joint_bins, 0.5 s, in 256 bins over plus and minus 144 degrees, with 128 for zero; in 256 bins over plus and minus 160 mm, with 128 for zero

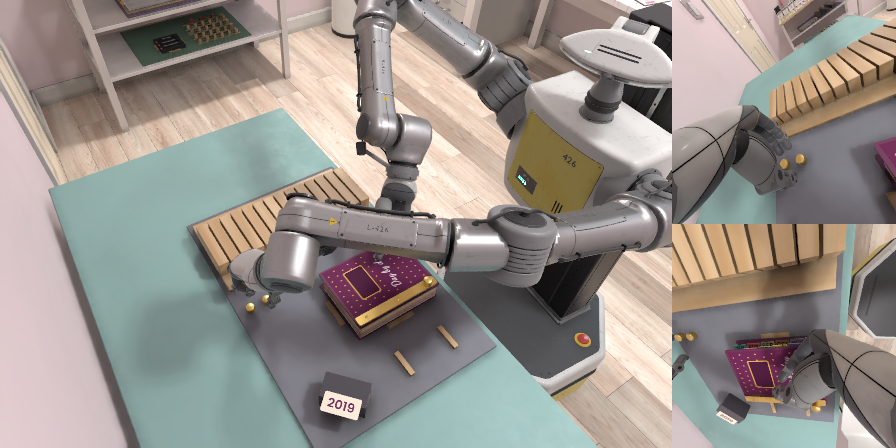R joints 125 54 -114 114 -83 23 35, 578 29 84, 62 76 -18, -12 -14 -98, 0, tips 17 39 134, 17 63 135, 6 47 80, -11 43 71. L joints 105 25 -89 39 134 -64 -39, 812 2 56, 0 0 -100, -36 93 0, 31, tips 15 -27 134, 26 -74 135, 7 -74 135, -11 -44 71. Torso joints 420. Base. Camera 935 540 853, -30 -59 -75, -89 45 1

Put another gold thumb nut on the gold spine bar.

128 128 128 128 128 128 128 5 128 128 128 128 128 128 128 128 128 128 128 128 127 130 127 134 127 133 130 75 128 128 128 128 128 128 128 128 128 128 128 128 128 128 128 128
